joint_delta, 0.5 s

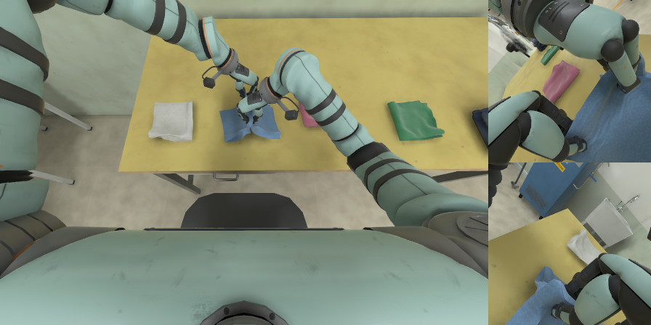R joints 44 24 -32 109 97 -104 5, 415 -12 878, 0 2 -100, 0 100 2, 0, tips 13 24 103, 17 35 103, 4 35 104. L joints 115 30 -129 83 -2 30 83, 510 -12 879, 1 -2 -100, 0 100 -2, 0, tips 13 -28 105, 18 -40 105, 3 -39 105. Torso joints 229. Base. Head 0 63. Camera 127 0 1324, 32 0 -95, 0 -100 0

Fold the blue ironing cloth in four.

R573532504528576473584500t503531486i497483488m501492494 L574525489529498540523500t504464481i496523486m501511493 B500500500 E500499
